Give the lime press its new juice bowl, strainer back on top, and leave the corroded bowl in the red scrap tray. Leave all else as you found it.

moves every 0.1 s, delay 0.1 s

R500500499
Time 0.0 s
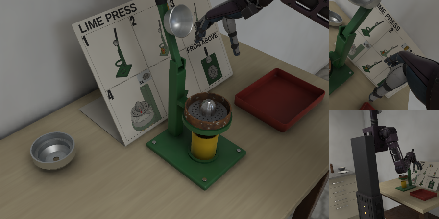C540 R530605430500600500420500560081t513490603i518589604m503589605r489590602l476588586e611581401

hold
R500500500
R500500501 B500502500
R500500502 B499503500
R500499502 B499503500
R501499502 B499504500
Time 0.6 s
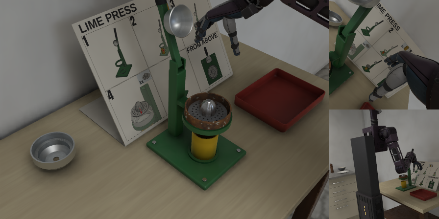C540 R530605431500600500420500560081t513490603i518589604m503589605r489590602l476588586e611581401

R502500504 B499505500
R502500505 B499505500
R502500506 B498506500
R503500507 B498507500
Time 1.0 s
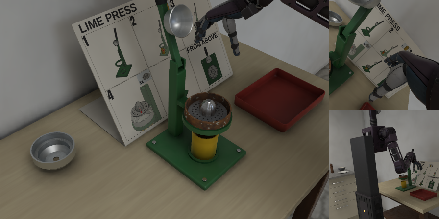C540 R530605431500600500420500560081t513490603i518589604m503589605r489590602l476588586e611581400

R503500507 B498508500
R503499506 B498508500
R503500508 B498509500
R504500509 B498510500
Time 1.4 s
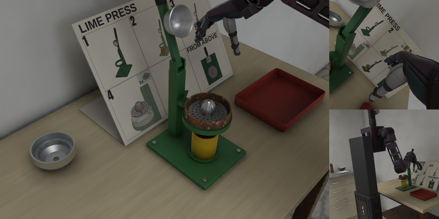C540 R530605431500600500420500560081t513490603i518589604m503589605r489590602l476588586e611580399

R504500510 B498510500
R504499510 B497511499
R504500511 B497512499
R505500512 B497512500
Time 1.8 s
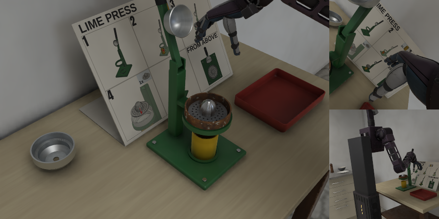C540 R531605431500600500420500560081t513490603i518589604m503589605r489590602l476588586e611579397

R505500512 B497512500
R505499513 B497513500
R506499513 B497514500
R505500513 B497514500
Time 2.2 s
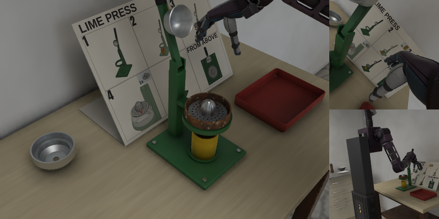C540 R531605431500600500420500560081t513490603i518589604m503589605r489590602l476588586e610578395

R505500513 B496515500
R506500515 B496515500
R507500515 B496515500
R507500515 B497516500
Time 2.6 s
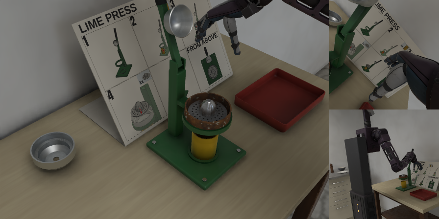C540 R531605431500600500420500560081t513490603i518589604m503589605r489590602l476588586e610577393

R507499516 B496516500
R506500515 B496516499
R506500516 B496516499
R507499516 B496517500
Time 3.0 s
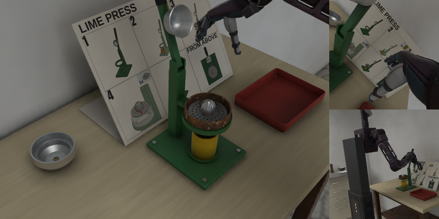C540 R531605432500600500420500560081t513490603i518589604m503589605r489590602l476588586e609575390

R507499516 B496517500
R507499516 B496517500
R507500517 B496517500
R507500518 B496518500
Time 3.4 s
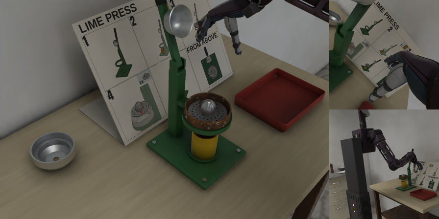C540 R531605432500600500420500560081t513490603i518589604m503589605r489590602l476588586e608573387

R507500517 B496518500
R507499516 B496517500
R507499516 B496517500
R508500517 B496517499
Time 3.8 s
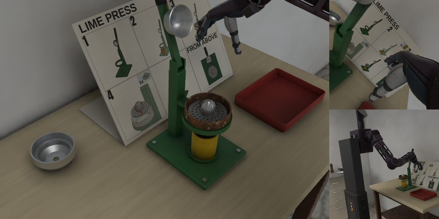C540 R531605432500600500420500560081t513490603i518589604m503589605r489590602l476588586e606571383

R507500517 B496517499
R507499516 B496517500
R507499516 B496517500
R507499515 B496516500
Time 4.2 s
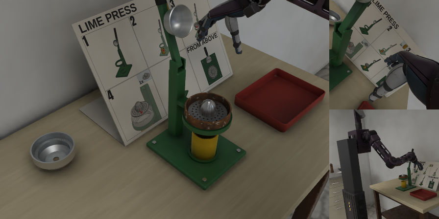C540 R532605432500600500420500560081t513490603i518589604m503589605r489590602l476588586e604568380

R506499515 B496516500
R507499516 B496516500
R506500515 B496516500
R506500515 B496516500
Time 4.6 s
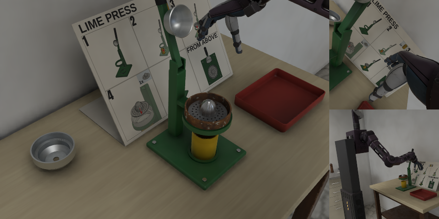C540 R532605433500600500420500560081t513490603i518589604m503589605r489590602l476588586e601566376

R506499514 B496515500
R506499514 B497514500
R506500513 B497514500
R506500513 B497514499
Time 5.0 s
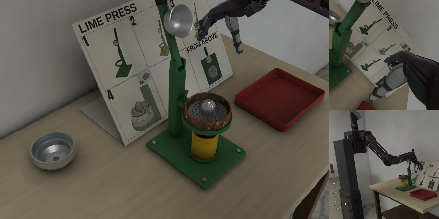C540 R532605433500600500420500560081t513490603i518589604m503589605r489590602l476588586e598563373

R505499512 B497513499
R505499511 B497512500
R505499511 B497512500
R505499511 B497511500
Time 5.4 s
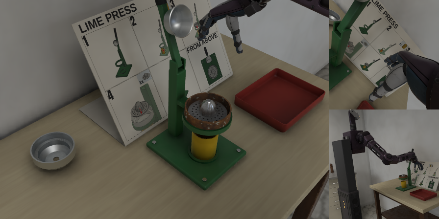C540 R532605433500600500420500560081t513490603i518589604m503589605r489590602l476588586e595561370

R504499510 B497511500
R504500510 B497510500
R504500508 B498510500
R504499507 B498509500
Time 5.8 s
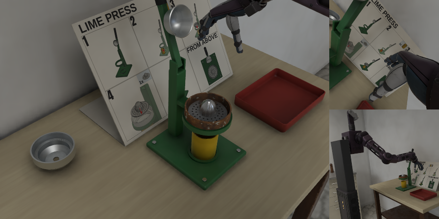C540 R532605433500600500420500560081t513490603i518589604m503589605r489590602l476588586e592559368

R503499508 B498508500
R503499507 B498507500
R503500506 B499507500
R503499505 B499506500
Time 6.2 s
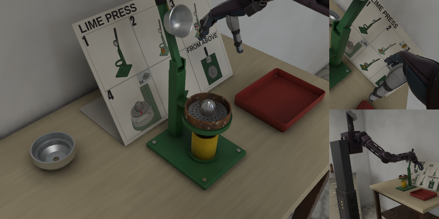C540 R533605433500600500420500560081t513490603i518589604m503589605r489590602l476588586e589558366

R501499504 B499505500
R501500503 B499505500
R502500502 B499504500
R501499501 B499503500
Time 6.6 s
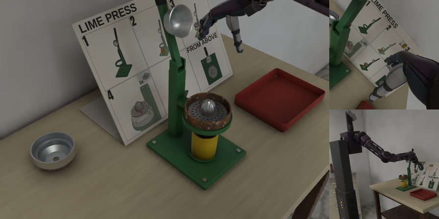C540 R532605433500600500420500560081t513490603i518589604m503589605r489590602l476588586e587557365

R501498501
R500499501 B499501500
hold
hold
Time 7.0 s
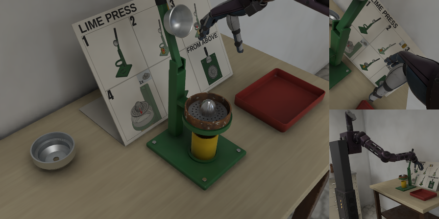C540 R533605434500600500420500560081t513490603i518589604m503589605r489590602l476588586e587556364

R500499498
hold
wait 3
Re502504501
R499498499e503508502
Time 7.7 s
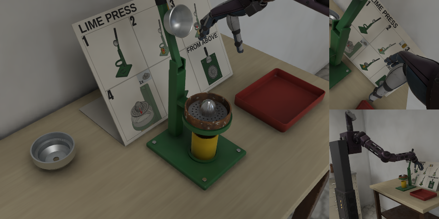C540 R533605433500600500420500560081t513490603i518589604m503589605r489590602l476588586e587556364

Re504510503
R500498499e504511503
Re504513503
Re504514504
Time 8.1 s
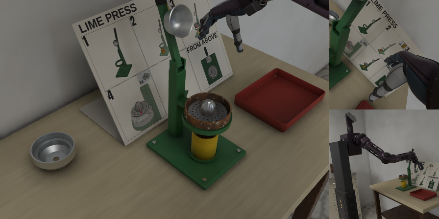C540 R533605434500600500420500560081t513490603i518589604m503589605r489590602l476588586e588560365

R500498499e504514505
Re504515505
Re503516505
Re503516505
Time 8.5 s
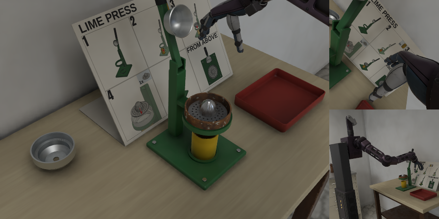C540 R533604433500600500420500560081t513490603i518589604m503589605r489590602l476588586e590567367

Re502514505
Re502513505
R500500499e501512504
Re501510504
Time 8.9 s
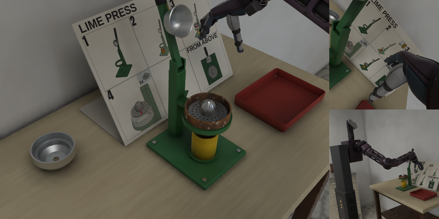C540 R533604433500600500420500560081t513490603i518589604m503589605r489590602l476588586e591573369

Re500508503
Re500506502
R499500499
hold
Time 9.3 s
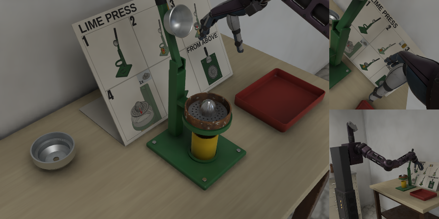C540 R533605433500600500420500560081t513490603i518589604m503589605r489590602l476588586e592576370

hold
R500500498
hold
hold
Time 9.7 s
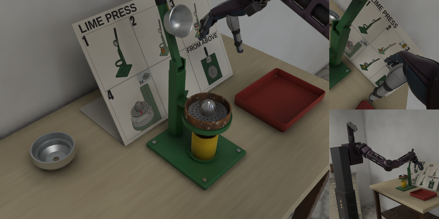C540 R533605433500600500420500560081t513490603i518589604m503589605r489590602l476588586e592577370

hold
R502501490500499500500t500510501i500490501m500489500r500489500l500492504e512500499
R504503479500498500500t500511501i500488501m500488500r500488500l500491504e524499497
R505504466500496500500t500514500i500487500m500488500r500489500l501492504e534496494
R503505458500494500500t500511500i500489500m500488500r500489500l501493503e534496491
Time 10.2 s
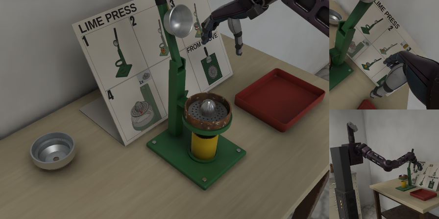C540 R533605430500600500419500559070t513498605i518580606m503581605r490581602l476581589e596577369

R497505451500493500500t500506500i500497500m500497500r500493500l500493502e527501488
R492505448500492500500t501522498i500488499m500492499r500494500l500493501
R487503451499492500500t500508500i500496500m500498500e512504491
R484502456499493500500t502524495i500487499m500491499e508498498
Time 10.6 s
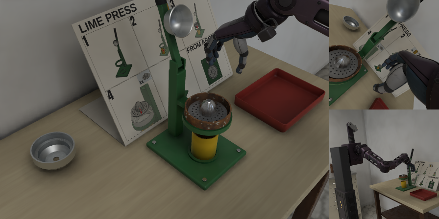C540 R533607412500600501414500552046t513512604i518569605m503572605r490571602l477572592e607577365

R483501463499495500500t500492500i500503500m500499500e502498501
R484500469499497500500t499489501m500501500e498502500
R487499476t499485502e497500501
R490500482500499500500e500495503
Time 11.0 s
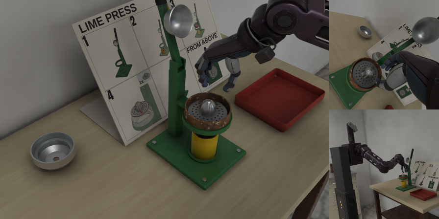C540 R526608396500600500411500545038t513517604i518566605m503567605r490569602l477571592e609577364

R495500490e501494503
R498499496
hold
hold
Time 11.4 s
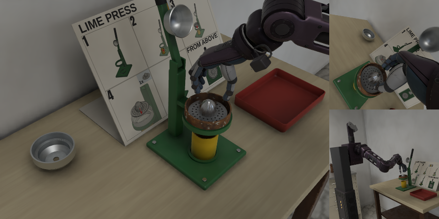C540 R524608391500600500410500544045t513510605i518568605m503569605r490569602l477571592e608575365

hold
hold
R499500498
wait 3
R498507501
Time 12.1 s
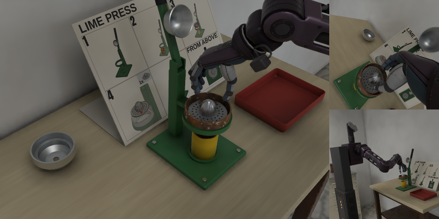C540 R523608391500600500410500544046t513510605i518568605m503569605r490569602l477571592e608576365

R496515502
R496520501500499500500
R498520500
R499517499
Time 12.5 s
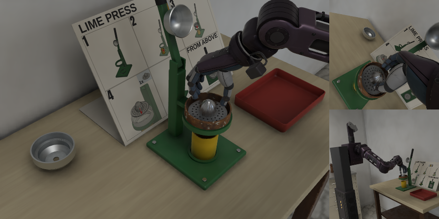C540 R522613392500600500410500544046t513510605i518568605m503569605r490569602l477571592e607578364

R500512499
R500506499
hold
hold
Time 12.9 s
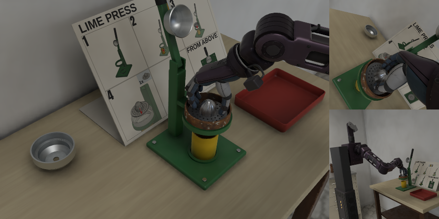C540 R523618392500600500410500544046t513510605i518568605m503569605r490569602l477571592e607580362

hold
Rt500506500i500495500m500495500r500495500l500495500
hold
Rt500506500i500495500m500495500r500495500l500495500
Rt500505500i500496500m500496500r500495500l500495500
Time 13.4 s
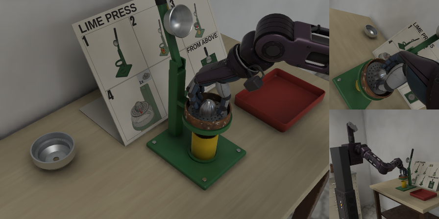C540 R523618392500600500410500544037t513515605i518564605m503564605r490565602l477566592e607580362

Rt500504500i500496500m500496500r500494500l500495500
Rt500504500i500496500m500496500r500494500l500495500
Rt500501499i500501500m500501500l500496500
Rt500506499i500499500m500499500
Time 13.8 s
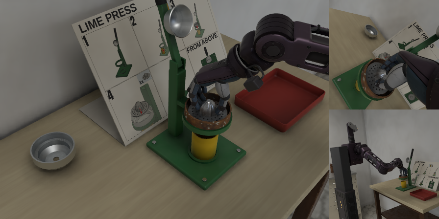C540 R522618392500600500410500544030t513518605i518560605m503561605r490558602l477560592e607580362

Rt500510498i500496499m500498499r500499500
Rt501512498i500494499m500497499
Ri500494499m500496499
Ri499493499m500495499r500498500l500498500
R499494499
R499485499
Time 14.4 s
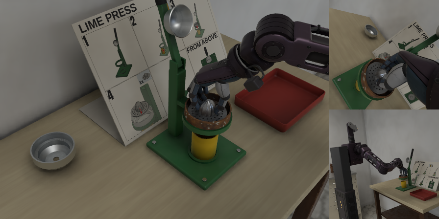C540 R523618392500600500410500544028t513520605i517560605m503561605r490555602l477557592e607580362

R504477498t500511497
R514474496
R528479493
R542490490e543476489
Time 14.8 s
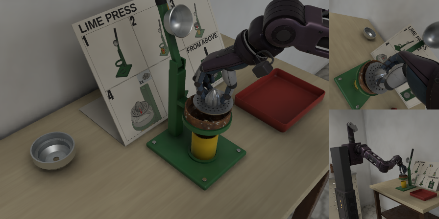C540 R526610391500600500410500544028t513520604i517560605m503561605r490555602l477557592e610576364

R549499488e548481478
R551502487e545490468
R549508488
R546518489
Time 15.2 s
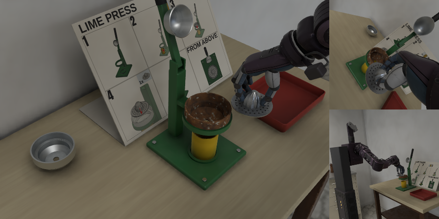C540 R548610386499600500410499543028t513520604i517560605m503561605r490555602l477557592e631569352

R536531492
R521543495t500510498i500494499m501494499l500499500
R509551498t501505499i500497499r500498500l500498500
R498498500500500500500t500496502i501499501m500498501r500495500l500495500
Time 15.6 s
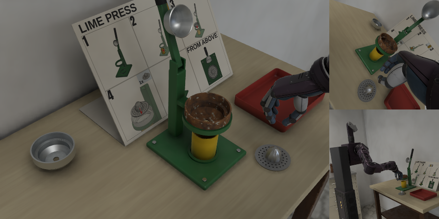C540 R559626384500600500410500543011t513531602i517553604m504556604r490554602l477556592e636573340

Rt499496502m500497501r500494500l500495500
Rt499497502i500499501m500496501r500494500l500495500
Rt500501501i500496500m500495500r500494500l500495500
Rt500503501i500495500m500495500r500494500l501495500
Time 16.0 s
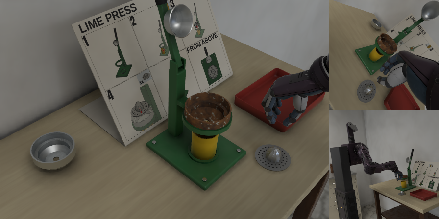C540 R558620384499600500410499543011t513528604i518552605m504552605r490547603l476549592e637571342

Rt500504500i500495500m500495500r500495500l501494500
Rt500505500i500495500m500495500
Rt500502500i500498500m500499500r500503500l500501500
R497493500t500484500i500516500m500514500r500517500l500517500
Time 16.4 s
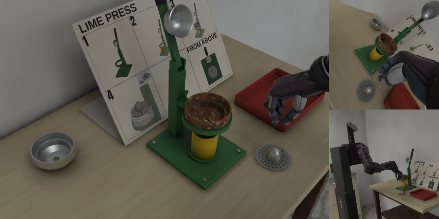C540 R558620384500600500410500543002t513532604i518546605m504546605r490542603l477544592e637571342

R495483500501500501500t500481500i500519500r500522500l500522500
R489477500503500505500m500515500l500517500
R483478500505500510500r500509499l500509499
R476483501507500515500i500502500
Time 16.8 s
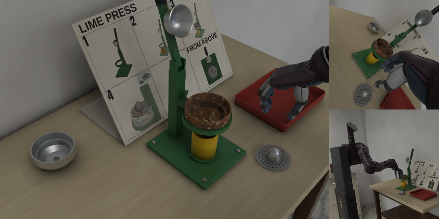C540 R555613384495600503410494543036t513515605i518564605m504563606r490564603l477565592e637571342

R472490502507500517500
R471495502508500517500
R471498502508500517500
R471503502508501517500
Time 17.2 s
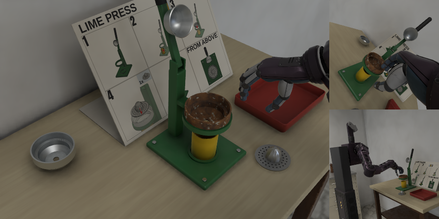C540 R543609386472595514414469541039t513513605i518565605m504565606r489566602l476567591e634578339

R472508501507501515500
R479515501505500510500
R488522500503500505500
R495523500501500502500
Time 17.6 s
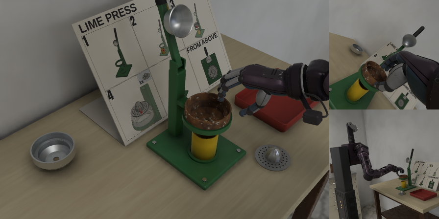C540 R533613387456587521421451538039t513513605i518565605m504565606r489566602l476568591e627587334

R498519499
R500511499
hold
hold
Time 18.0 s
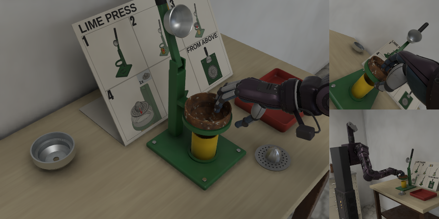C540 R533620387455587522422450538039t513513605i518565605m504565606r489566602l476567591e626588334

hold
Rt500506500i500495500m500494500r500495500l500494500
hold
Rt500506500i500495500m500494500r500495500l500494500
Rt500505500i500495500m500494500r500495500l500494500
Rt500504500i500495500m500494500r500495500l501494500
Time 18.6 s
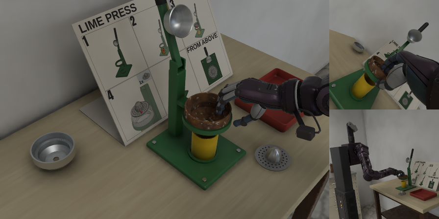C540 R533620387455587522422450538028t513519605i518560605m504559606r489561602l476562591e626588334

Rt500504500i500494500m500494500r500495500l501495500
Rt500504500i500494500m500494500r500495500l500495500
Rt500504500i500494500m500494500r500495500l500495500
Rt500505500i500494500m500494500r500495500l500496500
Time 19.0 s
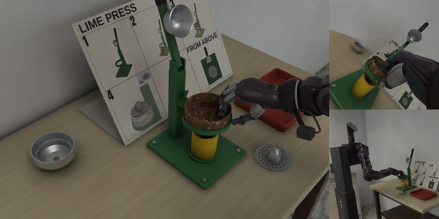C540 R533620387455587522422450538016t513524605i518553606m504552606r489555602l477555592e626588334

Rt500505500i500494500m500494500r500501500l500495500
Rt500505500i500494500m500494500r500501500l500495500
Rt500505500i500494500r500502500l500495500
Rt500501499i500497499m500498499r500499500l500494500
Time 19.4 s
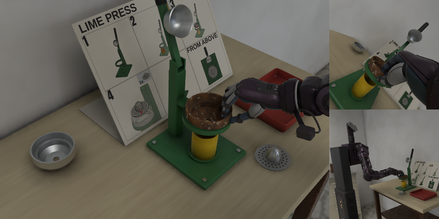C540 R533620387455587522422450538004t513529605i518546606m504544606r489553602l477548592e626588334

Rt500506498i500496498m500498498l500493500
R499498499t501510496i499495497m500497497
R498489499t501513496i499494498m500497498r500498500
R500478501i499494498m500496498
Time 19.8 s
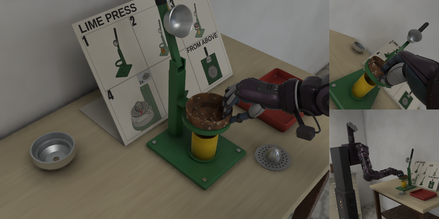C540 R533620387455587522422450538001t513530604i518544605m504543605r489553602l476541592e626588334

R504469506t501510496
R511470513i500492497r500498499e511483511
R521481524500502500500e516475514
R530494534500505500500
